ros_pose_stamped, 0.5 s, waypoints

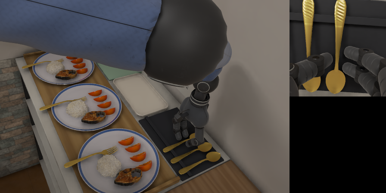R 660 -733 34, 0 -1 -100, 45 89 -1, 17, tips 0 -20 176, 15 20 178, -15 19 178. Base. Camera -2 -874 771, 67 34 -66, 54 -84 12
pose: {position: {x: 0.6599, y: -0.7334, z: 0.0337}, orientation: {x: -0.231, y: -0.973, z: 0.003, w: 0.001}}
gripper: {position: 0.0173}
thumb: {thumb_x: 0.0000, thumb_y: -0.0202, thumb_z: 0.1764}
index: {index_x: 0.0152, index_y: 0.0199, index_z: 0.1776}
middle: {middle_x: -0.0152, middle_y: 0.0193, middle_z: 0.1777}
base: {forward: 0.0000, left: 0.0000, turn_left: 0.000}

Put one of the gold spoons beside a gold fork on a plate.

pose: {position: {x: 0.6586, y: -0.7330, z: 0.0248}, orientation: {x: -0.231, y: -0.973, z: 0.003, w: 0.000}}
gripper: {position: 0.0025}
thumb: {thumb_x: 0.0000, thumb_y: -0.0100, thumb_z: 0.1725}
index: {index_x: 0.0152, index_y: 0.0132, index_z: 0.1754}
middle: {middle_x: -0.0152, middle_y: 0.0115, middle_z: 0.1754}
base: {forward: -0.0001, left: 0.0000, turn_left: 0.000}
